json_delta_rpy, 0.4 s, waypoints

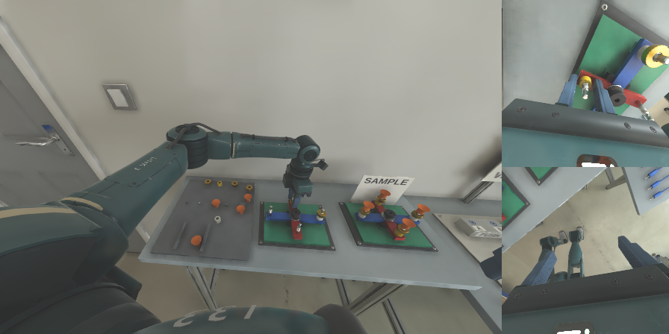R 331 -279 258, 0 0 -100, 0 -100 0, 110. L 529 67 54, 0 1 -100, -85 -53 0, 30. Base. Camera 108 36 501, 72 33 -61, 42 -91 0

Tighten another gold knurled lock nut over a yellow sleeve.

{"left": {"position": {"x": -0.1, "y": 2.2, "z": 32.4}, "rotation": {"roll": 0.0, "pitch": 0.1, "yaw": 1.0}}, "base": {"forward": -0.2, "left": -0.1, "turn_left": 0.0}}
